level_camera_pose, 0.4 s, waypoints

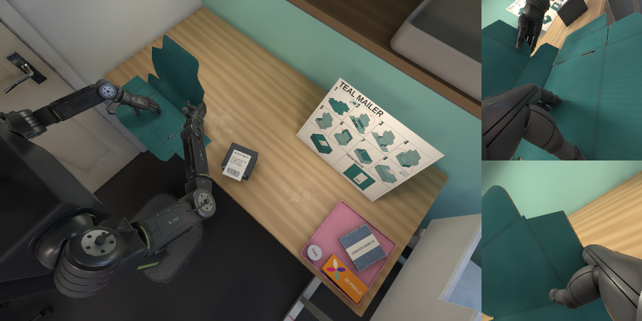R -207 831 574, -61 30 73, 79 23 57, 21, tips 12 27 105, 17 63 105, 3 59 105, -11 55 103, -23 54 92. L -426 924 566, 3 100 1, -100 3 -3, 81, tips 13 9 104, 18 -89 104, 3 -90 105, -11 -90 102, -24 -88 86. Base. Camera 1736, 1 94 34, 100 -1 0
R448708393439530573579523557021t500500500i500500500m500500500r500500500l500500500 L393731392503600501400503497081t500500500i500500500m500500500r500500500l500500500 B500500500

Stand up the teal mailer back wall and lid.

R438707383439530573574490566014t500508500i501500500m500499499r500497499l500498500 L393733391501600500400501497070t501495501m501506502
